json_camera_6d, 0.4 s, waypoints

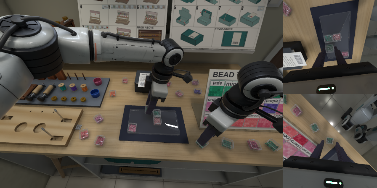R 234 152 427, 0 69 72, -84 39 -37, 51. L 33 58 524, -18 67 72, -4 73 -69, 38. Base. Camera 482, 0 -69 -72
{"right": {"position": [0.234, 0.152, 0.427], "rotation": [0.540, 0.609, -0.581, -0.842, 0.391, -0.372], "gripper": 0.051}, "left": {"position": [0.033, 0.058, 0.524], "rotation": [0.983, 0.148, 0.104, -0.037, 0.726, -0.687], "gripper": 0.038}, "base": [0.000, 0.000, 0.000]}

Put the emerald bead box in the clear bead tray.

{"right": {"position": [0.235, 0.167, 0.444], "rotation": [0.540, 0.606, -0.584, -0.842, 0.389, -0.374], "gripper": 0.051}, "left": {"position": [0.036, 0.069, 0.534], "rotation": [0.984, 0.140, 0.110, -0.026, 0.726, -0.687], "gripper": 0.032}, "base": [0.000, 0.000, 0.001]}
